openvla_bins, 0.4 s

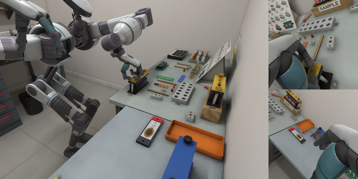R -303 -132 498, -1 87 49, 98 10 -16, 119, tips 21 -14 152, 30 130 154, 6 130 155. L -10 -59 943, -1 87 49, -98 8 -17, 8, tips 24 -37 132, 27 -77 134, 9 -54 89. Base. Camera 1296, 2 -87 -49

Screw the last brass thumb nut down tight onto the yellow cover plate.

128 128 128 128 128 128 255 128 128 128 128 128 128 128 128 128 128 128 128 126 161 148 0 128 125 127 129 131 127 128 128 124 128 128 128
